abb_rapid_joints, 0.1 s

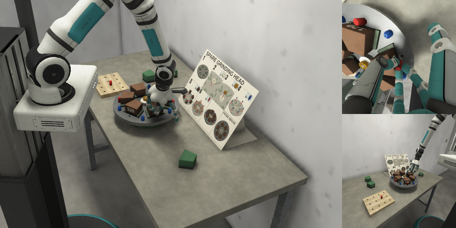R joints -33 41 119 44 25 125, 390 308 123, -14 26 -96, -68 -72 -9, 10, tips 0 -12 146, 89 -29 145, 7 10 147, -8 11 147, -89 -29 145. Torso joints 822. Base. Camera 489 -1056 1082, -3 81 -58, 100 5 2
MoveAbsJ [-33.5,40.9,118.9,43.7,25.2,125.5], vmax, fine, tool0;
g_MoveTo 9.6;
Set_thumb [0.0,-11.7,146.5];
Set_index [88.6,-29.1,145.1];
Set_middle [7.4,10.5,147.4];
Set_ring [-8.0,11.4,146.7];
Set_little [-89.0,-28.5,144.7];
Set_torso [822.0];
Set_base [0.0,0.0,0.0];

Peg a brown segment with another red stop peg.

MoveAbsJ [-33.7,42.1,118.3,43.5,24.9,125.8], vmax, fine, tool0;
g_MoveTo 0.0;
Set_thumb [0.0,-2.7,141.3];
Set_index [89.0,-29.4,145.3];
Set_middle [1.9,3.2,141.9];
Set_ring [-3.7,5.0,142.3];
Set_little [-89.1,-28.5,144.6];
